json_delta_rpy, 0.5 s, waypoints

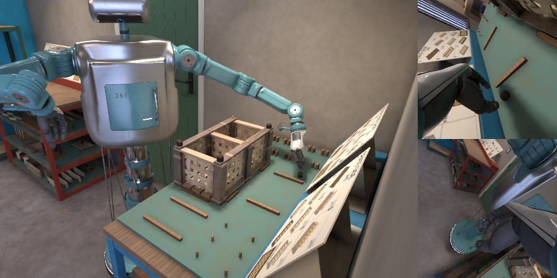R 332 -258 279, 0 0 -100, -97 25 0, 38, tips 15 20 124, 24 73 125, 6 73 126. L 409 646 78, 27 29 -92, -74 67 0, 23, tips 15 -21 125, 15 -73 125, 6 -44 74. Base. Camera 1218 -63 655, -85 30 -43, 33 94 2

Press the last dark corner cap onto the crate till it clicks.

{"right": {"position": {"x": 0.1, "y": 0.1, "z": 0.0}, "grip": 0.40, "thumb": {"thumb_x": -0.1, "thumb_y": -0.6, "thumb_z": 0.0}, "index": {"index_x": 0.0, "index_y": 0.2, "index_z": 0.0}, "middle": {"middle_x": 0.0, "middle_y": 0.1, "middle_z": 0.0}}, "left": {"position": {"x": 0.1, "y": -0.8, "z": -17.1}, "rotation": {"roll": 0.2, "pitch": -0.1, "yaw": 0.5}, "grip": 0.25, "thumb": {"thumb_x": 0.4, "thumb_y": -0.2, "thumb_z": -0.2}, "index": {"index_x": -0.6, "index_y": 0.2, "index_z": -0.4}, "middle": {"middle_x": 0.0, "middle_y": 0.0, "middle_z": 0.1}}, "base": {"forward": 0.1, "left": 0.0, "turn_left": 0.0}}
